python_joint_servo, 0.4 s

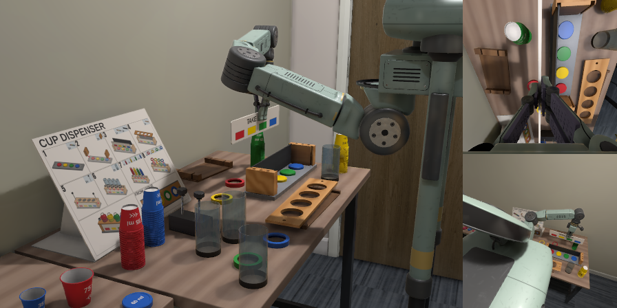R joints -15 110 80 93 71 104 13, 648 -267 206, 2 10 -99, -100 8 -1, 3. Torso joints 618. Base. Camera 44 1181 507, 42 -87 -26, -90 -44 -1
arm.servo_j([-0.261, 1.916, 1.388, 1.630, 1.247, 1.821, 0.234])
arm.gripper.move(0.003)
torso.move(0.618)
base.move(0.000, 0.000, 0.000)

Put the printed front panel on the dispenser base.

arm.servo_j([-0.278, 1.925, 1.351, 1.938, 1.151, 1.741, -0.097])
arm.gripper.move(0.000)
